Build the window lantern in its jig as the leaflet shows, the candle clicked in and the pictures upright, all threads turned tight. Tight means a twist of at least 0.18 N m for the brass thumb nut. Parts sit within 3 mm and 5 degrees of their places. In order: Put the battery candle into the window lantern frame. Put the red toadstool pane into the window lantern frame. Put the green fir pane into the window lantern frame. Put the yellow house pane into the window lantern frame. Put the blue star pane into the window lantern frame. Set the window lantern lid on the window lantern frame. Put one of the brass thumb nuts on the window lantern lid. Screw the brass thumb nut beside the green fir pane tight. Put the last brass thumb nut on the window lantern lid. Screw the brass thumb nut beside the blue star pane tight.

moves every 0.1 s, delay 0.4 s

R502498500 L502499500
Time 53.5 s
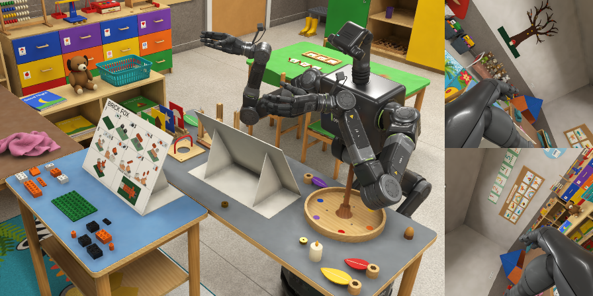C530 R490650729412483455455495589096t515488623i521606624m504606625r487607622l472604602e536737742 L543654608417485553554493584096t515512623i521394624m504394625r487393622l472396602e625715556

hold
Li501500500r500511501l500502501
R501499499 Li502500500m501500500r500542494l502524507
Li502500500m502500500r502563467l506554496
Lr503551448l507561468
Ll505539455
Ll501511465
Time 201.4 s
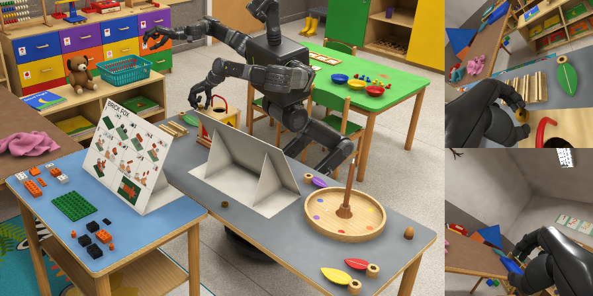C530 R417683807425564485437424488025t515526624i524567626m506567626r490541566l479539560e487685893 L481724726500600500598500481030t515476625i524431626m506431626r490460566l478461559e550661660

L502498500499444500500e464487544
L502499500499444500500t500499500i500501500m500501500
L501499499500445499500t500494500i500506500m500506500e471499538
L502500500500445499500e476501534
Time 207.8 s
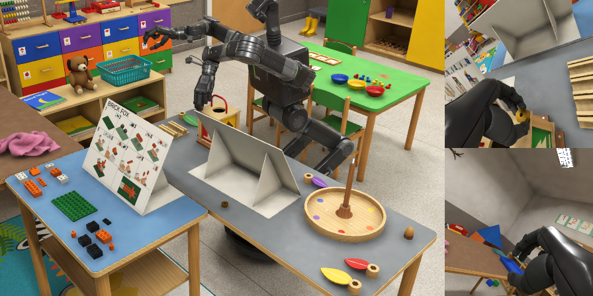C530 R417683807425564485437423488025t515526624i524567626m506567626r490541566l479540560e487685893 L480724726500600500549500587016t515469624i524437625m506440624r490460561l479461555e532649683

L502499500501551501500
L502499501501547501500t500483495r500499498l500499499
L502499501501543500500t500485495i498510497m500506497l500499499
L502499500501541500500t500486496r500499499e510516489
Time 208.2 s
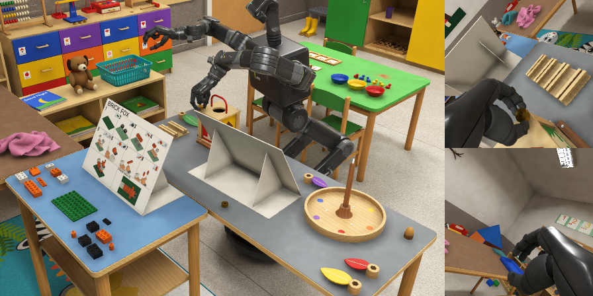C530 R417683807425564485437424488025t515526624i524567626m506567626r490541566l479540560e487685893 L480724726501600500597499524016t516469624i524436625m506439624r490460558l479461553e547655665

L502499500501539500500t500487496i499509497m500505498r499498499l500499499e502526490
L502499500501539500500e493544490
L502500499500541499500l500499500e485552494
L502500499500545500500
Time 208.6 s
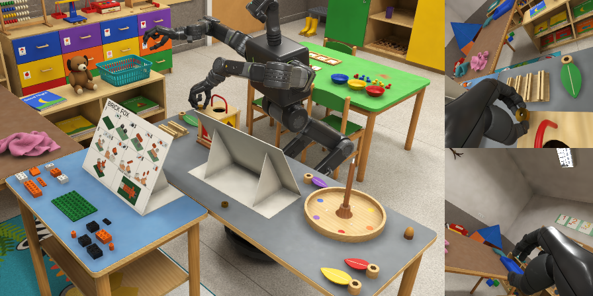C530 R417683807425564485437424488025t515526624i524567626m506567626r490541566l479540560e487685893 L480724726500600499591500459016t515468624i523436625m506439624r490459556l478459551e554663657

L503500500500550500500t501486495i498509497m500506497
L503499501500548500500t501492498i499505499m500504499
L503499501500539500500t501499500i500501500m500501500e473509516
L503500500500526499500t501500500i501499500m500499500
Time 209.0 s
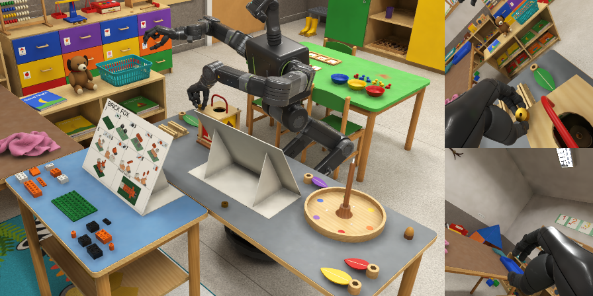C530 R417683807425565485437424488025t515526624i524567626m506567626r490541566l479540560e487685893 L480724726500600499553499415017t514469624i524436625m506438624r490457556l478458551e549681655

L503500499500513499500t501501500i500498500m500498500
Lt501501500i500497500m500498500
L502499499t501502500i500497500m500498500
Li500499500m500498500
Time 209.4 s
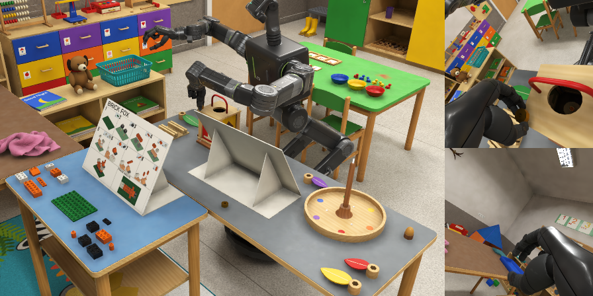C530 R417683807425564485437424488025t515526624i524567626m506567626r490541566l479540560e487685893 L480724726500600500494500400019t514471624i524436625m506438625r489457556l478458551e539686661

L501499500499495501500
L501499500499484501500m500499499
L501499499500471500500t500501500m500499500r500501502l500501501e521491487
L501499499500457500500i500499500r501503503l501503503
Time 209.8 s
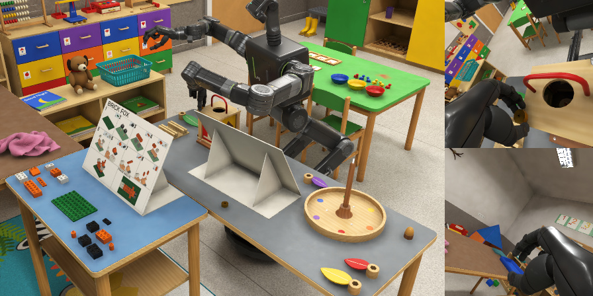C530 R417683807425564485437423488025t515526624i524567626m506567626r490541566l479540560e487685893 L480724726501600501488501401024t514472624i524433625m506434625r489457556l478458551e538686662

L501499499500451501500t500502500m501499501r501503505l500501503
L501499500500453501500r500501506l501501505e525473491
L501499500501457500500r500499504
L501499500501458500500r500500503l501501503
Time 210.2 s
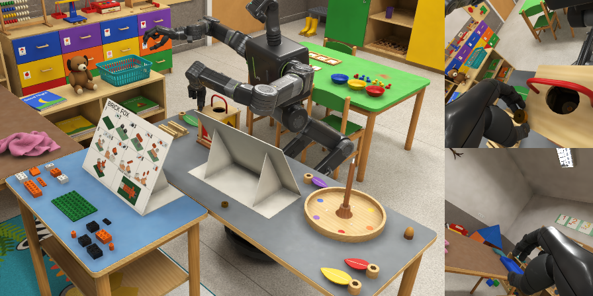C530 R417683807425564485437424488025t515526624i524567626m506567626r490541566l479540560e487685893 L480724726501600500517499402025t514473624i524433625m506433624r490458557l478459551e546683657

L501499500500459500500t501500500r500500502l500500502e503472506
L501498500500459500500r500500502l500500502e496468512
L501498500500457501500r500500502
L501499500500456501500
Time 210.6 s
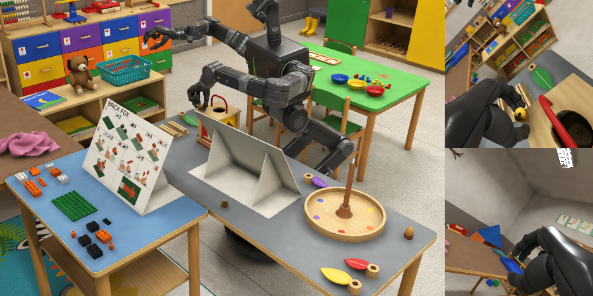C530 R417683807425564485437424488025t515526624i524567626m506567626r490541566l479540560e487685893 L480725726500600500575499434028t514475624i524432625m507432625r490459563l478460557e553672655

L501500500500451500500e471481525
L500499500500447500500
L500498500500445500500l501500501e462481539
L501498500500444500500
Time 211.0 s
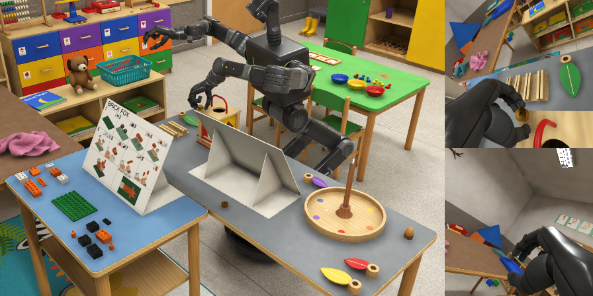C530 R417683807425564485437424488025t515526624i524567626m506567626r490541566l479540560e487685893 L480724726500600500599500488028t515475624i524432625m507432625r490460565l478461559e549662660

L502499500500445500500e466490541
L502500500500445500500t500498500i500502500m500503500
L502499500500445499500t500496500i500504500m500505500e473498538
L502499500500446499500t500496500m500505500e480491539
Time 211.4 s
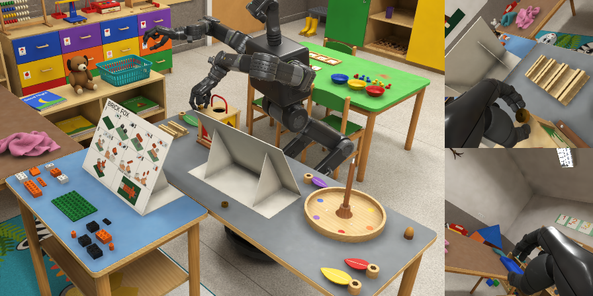C530 R417683807425564485437424488025t515526624i524567626m506567626r490541566l479540560e487685893 L480724726500600500580500560028t515475624i524432625m507432625r490460566l479461559e535654675

L501499500500456499500t500501500i500504500e489485535
L501498500500470500500t501495499i500501500m500501499l500500499
L501499500500494500500t502487497i499504499m499504498r500500497l500500498e499495508
L501500499500518500500t502480494i499506497m499507496l500500497
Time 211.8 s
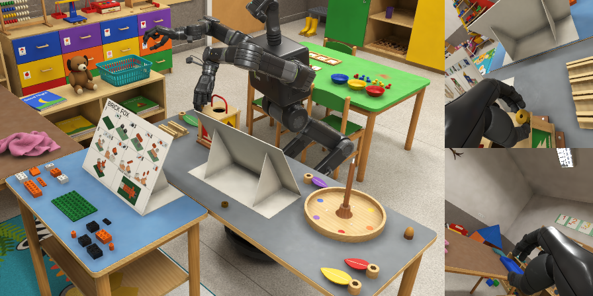C530 R417683807425564485437424488025t515526624i524567626m506567626r490541566l479540560e487685893 L480725726500600500513500599023t515473624i524435625m507435625r490460566l479461560e524652691

L501499498500537500500t502486496i499505498m500505498r500500497
L502499499501549500500t502485495i499506498m500505498r500500497l501500498
L501499499501555500500t501484495i499508498m500505498r500500497l501500498
L501499499500557500500t500482494i499509497m500506497r500500497l500500498
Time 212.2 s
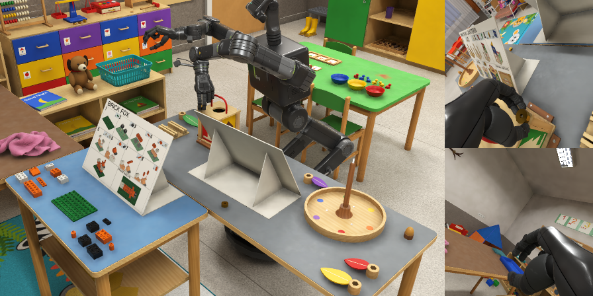C530 R417683807425564485437424488025t515526624i524567626m506567626r490541566l479540560e487684893 L480724726500600500485500599019t514471624i524437625m506438624r490460564l479460558e524648696

L501499500500557501500r500500497l500500498
L501498500500557501500t500480494i499511497m500508498l500500498e535514456
L501498500501557500500r500499497l500499498
L502499500500555500500e536520462
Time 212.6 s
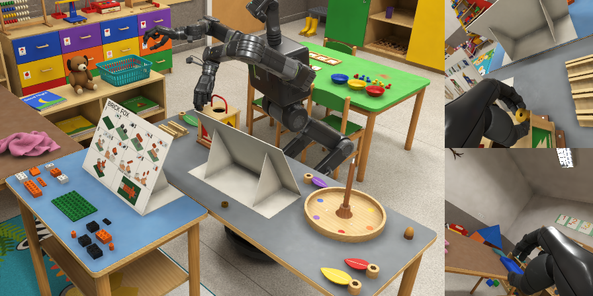C530 R417683807425564485437423488025t515526624i524567626m506567626r490541566l479540560e487684893 L480725726501600500552499586017t516470624i523437625m506439624r490460561l479460555e533648682

L502499500501551501500
L502499500501546501500t499483495i498510497r499499499l500499499
L502499500501542500500t499485495i498510497m499507497
L502499500501540500500t498487496i498509497r499499499l500499499
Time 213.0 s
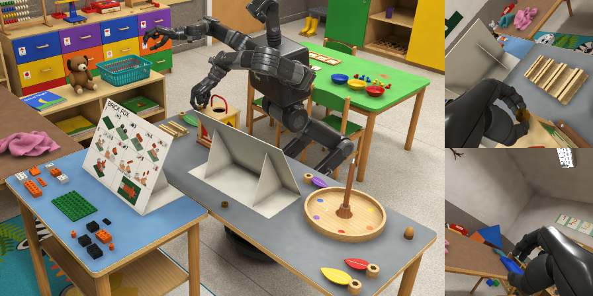C530 R417683807425564485437424488025t515526624i524567626m506567626r490541566l479540560e487685893 L480725726501600500598499521016t516469624i524437625m506439625r491459558l479460553e547655665

L502499500501539500500t498488496m500506497r500498499e501529489
L502499500500540500500t498489496e491545491
L503500500500542499500e485548495
L503500500500547499500t499487496
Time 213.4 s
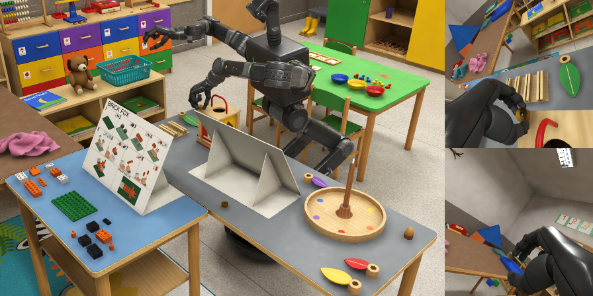C530 R417683807425564485437424488025t515526624i524567626m506567626r490541566l479540560e487685893 L480724726500600499590500457016t516469624i524436625m506439625r490458556l478459552e554664657

L503500500500551499500t499485495i499510497m500506498
L503500501501547500500t499493498i500505499m500502499
L504500501501537500500t499500500i500501500m500499500
L504501500500525499500t498501500i500500499m500497501
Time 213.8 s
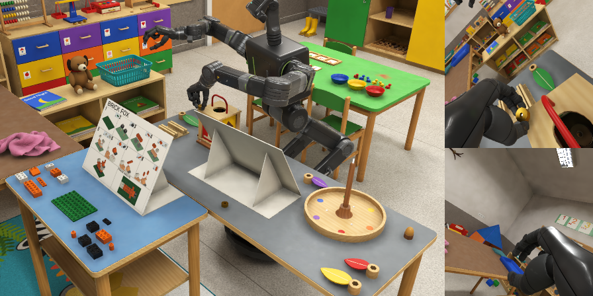C530 R417683807425564485437424488025t515526624i524567626m506567626r490541566l479540560e487685893 L480724726500600499551500414016t515469623i523436625m506440624r490457556l478458551e548680656

Lt498502500i500499500m500496501
Lt499501500m500496501
Lt499502499i500498500m501496500
Lt500501500m501497500
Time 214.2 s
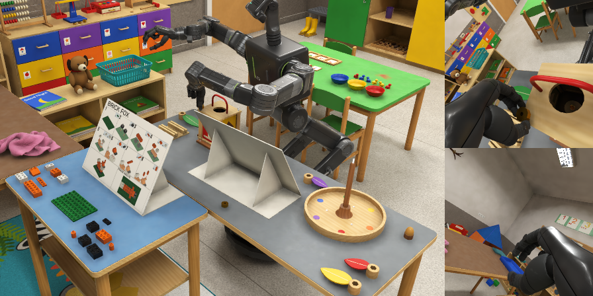C530 R417683807425565485437424488025t515526624i524567626m506567626r490541566l479540560e487685893 L480724726499600501494501400018t517471624i524434625m506441623r490457556l478458551e539686661

L502499499i500500499
L501499499499495500500i500501500e503495498
L501499499500485500500
L502499499500472500500m500502500
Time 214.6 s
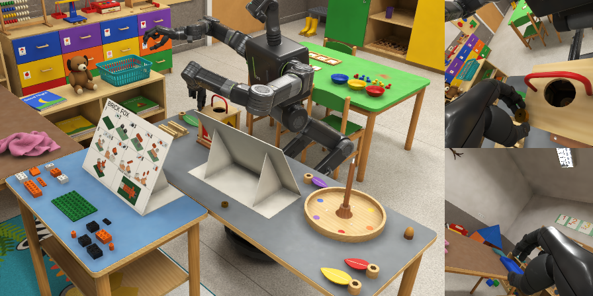C530 R417683807425564485437423488025t515526624i524567626m506567626r490541566l479540560e487685893 L480724726500600501488501401024t515473623i524432625m506435624r490457556l478458551e538687662

L502498499500459500500m500502499e529486484
L502498499500453501500
L502498499500454501500m499503499
L502499500500456500500m499504499e519470496
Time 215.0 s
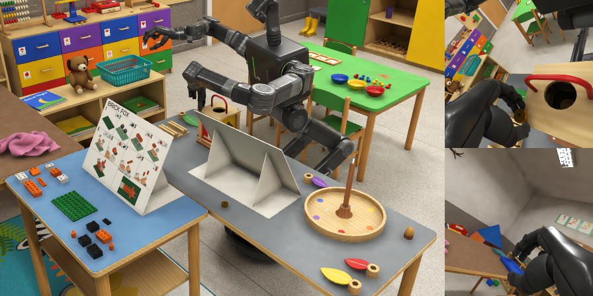C530 R417683807425564485437424488025t515526624i524567626m506567626r490541566l479540560e487685893 L480725726501600500503500400025t515473624i524433625m507434625r490457556l478458551e542685659

L502499499500457500500
L502498499500458501500m500505499
L502499499500458501500m500506498e496487506
L502499499500458500500e485496509
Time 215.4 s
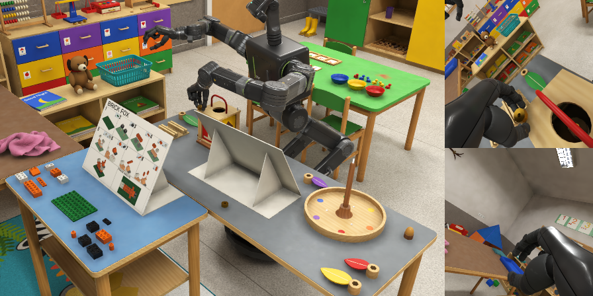C530 R417683807425564485437424488025t515526624i524567626m506567626r490541566l479540560e487685893 L481724726501600500563500422025t515473624i524433625m506433625r490457556l478458551e553675655

L501499499500462500500
L501498500499468501500m500501500r500502505l500502504
L502498500499480501500t500497501i500504501m500499501r500503510l501503508
L502499500499491500500i500499500m500498501l501502508
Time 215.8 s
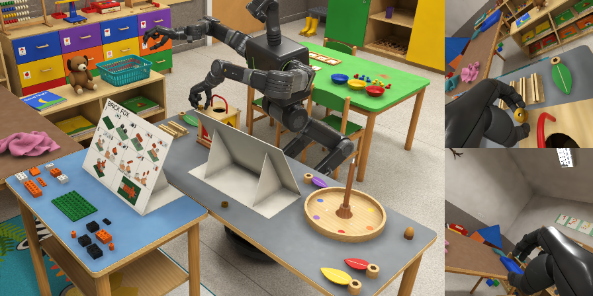C530 R417683807425564485437423488025t515526624i524567626m506567626r490541566l479540560e487685893 L481724726500600500596500472024t515473624i524433625m506435624r490457556l478458551e552668657

Lt500496501
Lt500499499i500504499m500501500
Lt500493498i499508499m500504499r500500499l500500499
Lt501486495i499512498m500507497r500500497l500500497
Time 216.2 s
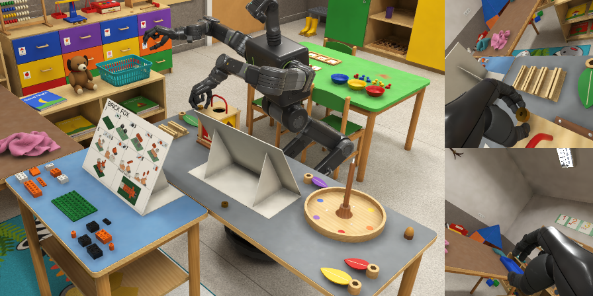C530 R417683807425564485437424488025t515526624i524567626m506567626r490541566l479540560e487685893 L481724726499600500600501510023t515472624i524433626m506434625r490460563l479461557e546666660

Lt502480493i498514496m500509496
Lr500500497l501499497
L502499499500508500500t501487496i498510497m500505499r500500497
L502499499500519500500m500504499l501499498
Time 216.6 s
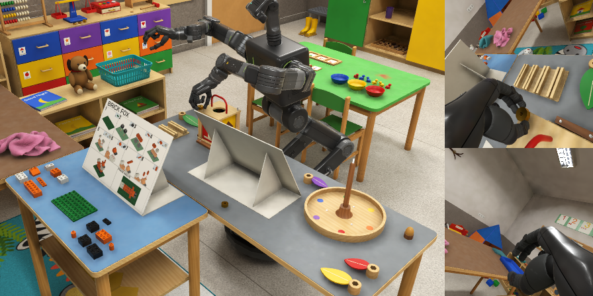C530 R417683807425564485437424488025t515526624i524567626m506567626r490541566l479540560e487685893 L481724726500600500599500510018t515468624i524434626m506436625r490460564l479461558e546666661

L502499499500530500500t501486495i498511497m500505498r500500497l500500498
L502499500501538500500t499483494i498513496m500506497l500500498e518507489
L502499500501542500500t498481493i498515495m500506497r500499497l500500498
L502499500500542500500t499483494i497517495m500505498l500499498
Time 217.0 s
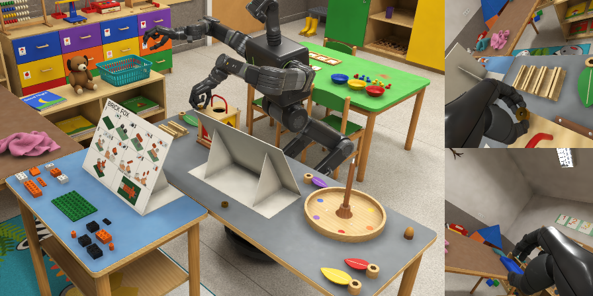C530 R417683807425564485437424488025t515526624i524567626m506567626r490541566l479540560e487685893 L481724726500600499600500498017t517468624i524434626m506437624r490460561l479460555e548667659

L502500500500541500500i497518495m500504499l500499498
L502500500501540500500r499499499
L502500500501539499500t496484494m500502500l500499499
L503501500500538499500
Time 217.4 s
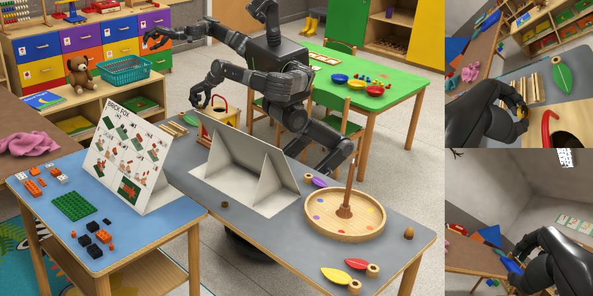C530 R417683807425564485437424488025t515526624i524567626m506567626r490541566l479540560e487685893 L480724726500600499584500445014t518465623i524432626m506440623r490459558l479460553e554672655

L503501501500536500500t493484494i500519495r500499499e478514510
L504502501500530499500t499488496m500503499
L505502500500521499500t502490496i499518494m500503498r500499499
L506503499499512499500t506488496i499512497m500504498
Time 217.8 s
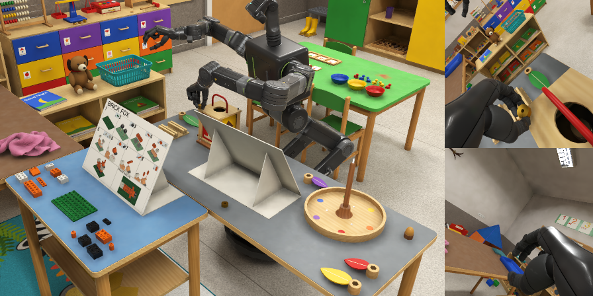C530 R417683807425564485437424488025t515526624i524567626m506567626r490541566l479540560e487685893 L479723726499600500543500410010t515462622i522432626m506442623r490458557l478458551e549681655

Lt506492497i499507498m500503499
Lt506495499i500505499m500502500
Lt506498500i500501500m500502500
Lt505501502i500499501m500501501
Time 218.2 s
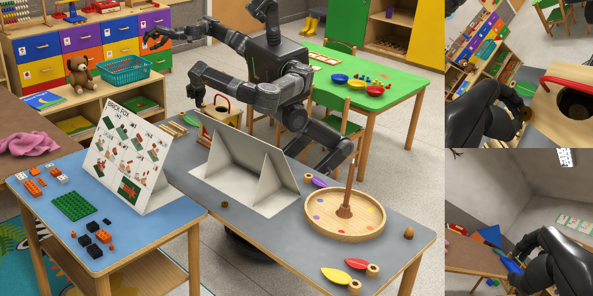C530 R417683807425565485437424488025t515526624i524567626m506567626r490541566l479540560e487685893 L479723726499600500513501401000t510455619i523444623m506444622r490457556l478458551e543683658

L503501501t505504502
L503502501t505505503i500498502m500500501
L502503502t505507503i501496501r500500501l501501501
L501504502t505514504i501494501m500497501r500502509l501503508
L500505503t507516505
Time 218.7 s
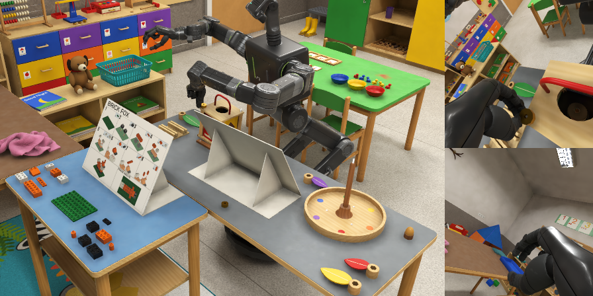C530 R417683807425564485437424488025t515526624i524567626m506567626r490541566l479540560e487685893 L479724726499600500512500401000t511454620i523446623m506443624r490457556l478458551e543683658

L500505502t508517505
L500506501t509517504
L500506500t509517503r500500502l500500501
L501507500t509517503
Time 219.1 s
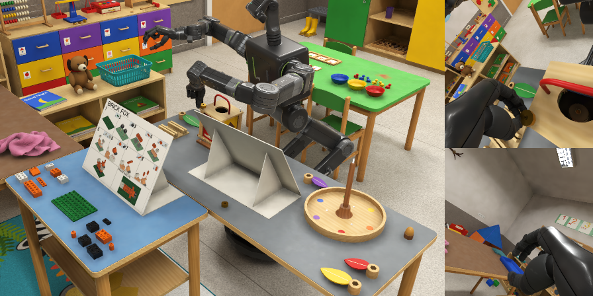C530 R417683807425564485437424488025t515526624i524567626m506567626r490541566l479540560e487685893 L479724727499600500512500401001t510457621i523441625m506441625r490459561l479461556e541684659

L501507500t509517503
L501507500t509517503
L501508500t509517503
L501507500t509516503
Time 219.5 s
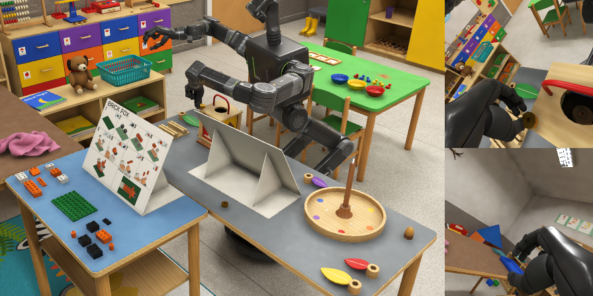C530 R417683807425564485437424488025t515526624i524567626m506567626r490541566l479540560e487685893 L477725729499600500512500401008t513463623i524439625m506440625r490459566l479461559e540684660

L501506500t509516503
L501505500t508516503
L500503500t508515503
L501497499t507514503e498495502
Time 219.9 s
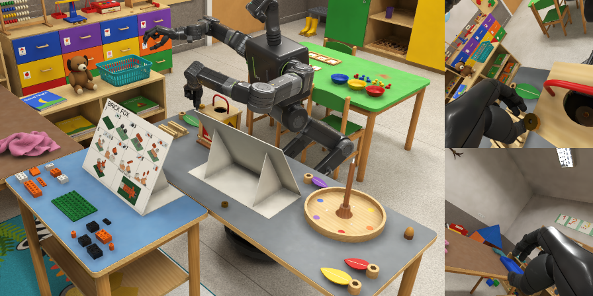C530 R417683807425564485437424488025t515526624i524567626m506567626r490541566l479540560e487685893 L476726730499600500512500401011t515466623i524439625m506440625r490459566l478461560e538685661

L502490499t502506502
L502484498t499502501
L502480499t497501499i500497500m500497500
L504482498t498500499
